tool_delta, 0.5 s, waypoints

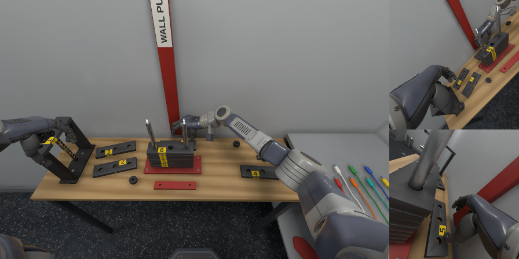R -56 592 498, -34 94 8, -90 -35 25, 68, tips 15 5 124, 24 88 126, 6 88 126, -10 41 66, -21 39 59. L -365 369 260, 1 100 0, -26 0 -97, 63, tips 15 -7 124, 24 -85 126, 6 -85 126, -10 -41 66, -21 -39 59. Base. Head 0 48. Camera 1421, 0 74 67, 100 0 0

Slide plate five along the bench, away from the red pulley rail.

R499496510500499500499t500500500i500500500m500500500r500500500l500500500 L500500500500500500499t500500500i500500500m500499500r500500499l500500500 B500500500 E500500
